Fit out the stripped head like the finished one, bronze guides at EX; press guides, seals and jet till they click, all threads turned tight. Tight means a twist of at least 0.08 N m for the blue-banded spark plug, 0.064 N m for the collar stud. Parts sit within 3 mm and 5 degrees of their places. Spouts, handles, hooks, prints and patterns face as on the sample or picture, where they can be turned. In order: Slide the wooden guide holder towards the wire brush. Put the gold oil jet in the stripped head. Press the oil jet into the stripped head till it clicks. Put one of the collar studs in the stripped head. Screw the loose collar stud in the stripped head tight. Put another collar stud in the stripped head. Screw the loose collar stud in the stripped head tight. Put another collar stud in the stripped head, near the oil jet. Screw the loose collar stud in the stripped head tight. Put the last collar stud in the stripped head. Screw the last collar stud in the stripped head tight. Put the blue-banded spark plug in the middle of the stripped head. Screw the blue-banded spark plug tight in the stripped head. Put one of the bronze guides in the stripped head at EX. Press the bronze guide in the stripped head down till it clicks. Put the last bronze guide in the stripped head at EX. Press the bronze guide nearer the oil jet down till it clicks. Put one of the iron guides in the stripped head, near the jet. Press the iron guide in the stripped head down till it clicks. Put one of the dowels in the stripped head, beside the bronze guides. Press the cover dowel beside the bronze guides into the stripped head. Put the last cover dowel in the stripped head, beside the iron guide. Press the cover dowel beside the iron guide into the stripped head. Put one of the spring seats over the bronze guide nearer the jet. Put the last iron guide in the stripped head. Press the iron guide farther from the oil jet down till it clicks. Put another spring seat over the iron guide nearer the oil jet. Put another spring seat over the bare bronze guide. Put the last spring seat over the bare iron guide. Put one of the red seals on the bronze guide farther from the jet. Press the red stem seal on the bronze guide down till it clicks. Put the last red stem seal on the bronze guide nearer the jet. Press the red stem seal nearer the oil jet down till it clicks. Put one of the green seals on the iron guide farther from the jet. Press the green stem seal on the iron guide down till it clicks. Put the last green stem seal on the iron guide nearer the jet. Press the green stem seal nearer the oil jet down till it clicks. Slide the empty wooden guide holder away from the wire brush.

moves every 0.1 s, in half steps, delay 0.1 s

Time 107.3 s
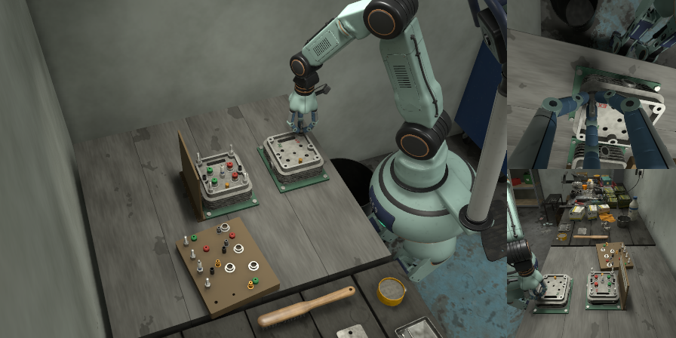C546 R540799581500600500505500400012t500487647i513507647m488507647e582672541

R500500500500586500500t500513493i484491490m516491490
R500500500500600500500t500512494m515491491
R500500500501602498500
R500500500501600498500
R500500500500600500500
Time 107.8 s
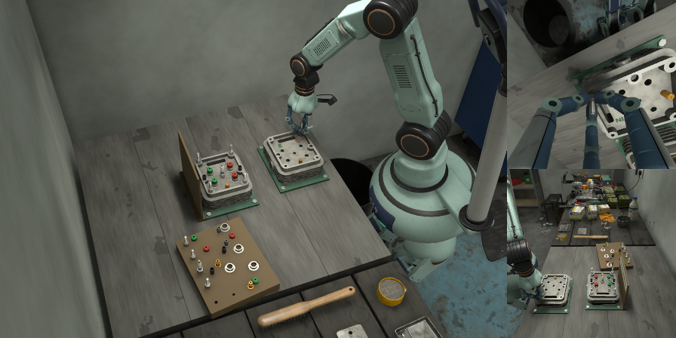C546 R540799581500600500436500424009t500488646i512506645m490506646e582672541

R500500500500602500500
R498500499500602500500
R498500499500602500500
R498500499500602500500
R498500499501602498500
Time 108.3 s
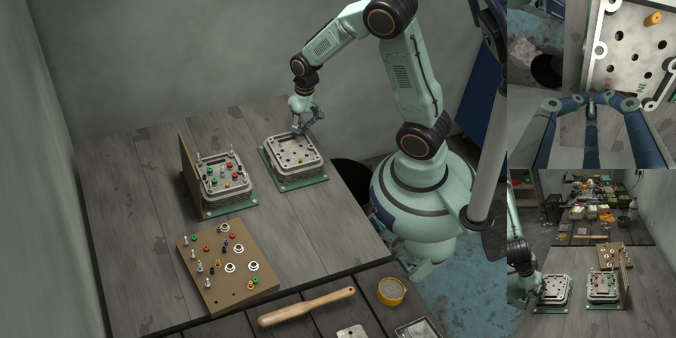C546 R540799581500600500400500509009t500488646i511506645m490506646e582672541

R498500499501600498500i486493492
R498500499500602500500
R497500501500602500500
R497500501500602500500
R497500501502602501500
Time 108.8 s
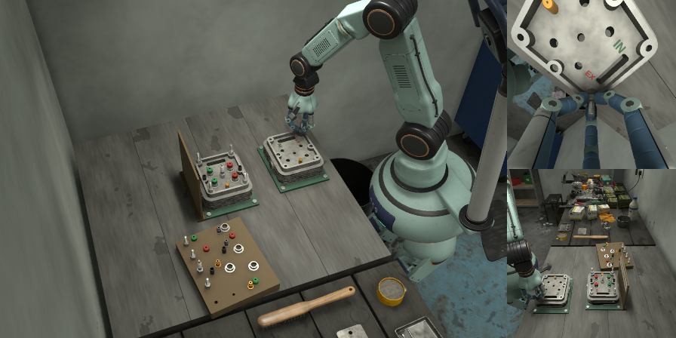C546 R540799581500600500451501587009t500488646i511506645m489506646e581672541

R499500502502602501500
R497500501500600500500
R497500501500602500500
R499500502501602498500i487491492m515493491
R499500502501602498500
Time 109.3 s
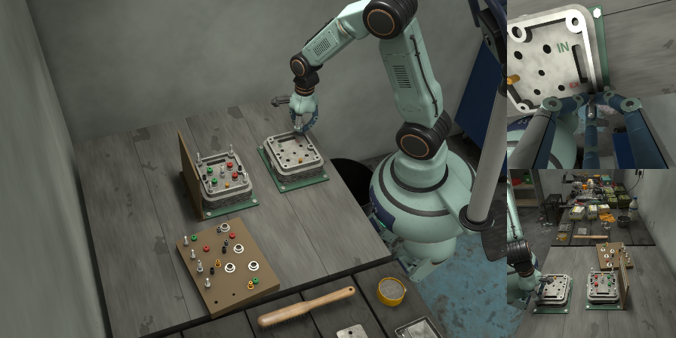C546 R540799581500600500544501590009t500488646i511506645m489506646e581672541

R499500502502602501500
R499500502502602501500
R499500502501602498500
R499500502501600498500
R499500502500594500500t500508496i491494495m510495494
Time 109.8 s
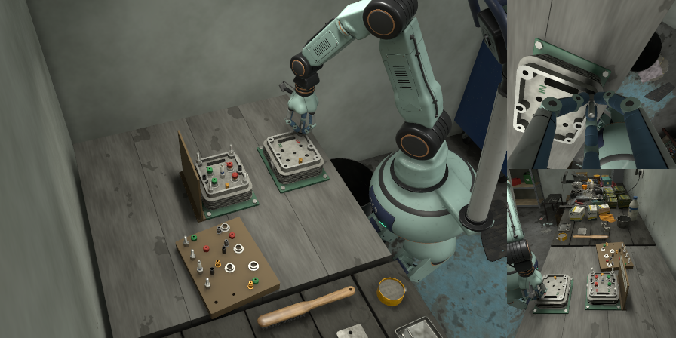C546 R540800581500600500599500515009t500488646i511506645m489506646e581672541

R499500502500576500500t500502499i498499499m502499499
R499500502500556500500t500498500i501501500m499500500
R500500500500530500500t500496500i503501500m497501500
Rt500493500i505502500m495502500
Rt500493500i506503500m495503500
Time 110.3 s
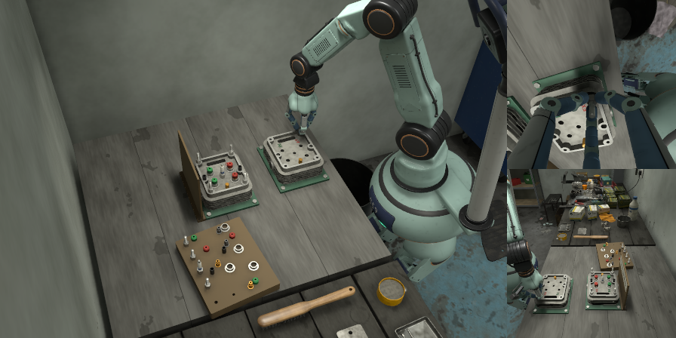C546 R540799581500600500589500454013t500486646i513508646m487508646e582672541

Rt500496500i504502500
R500500500500486500500i502501501
R500500500500448500500
R500500500500414500500
R500500500500402500500
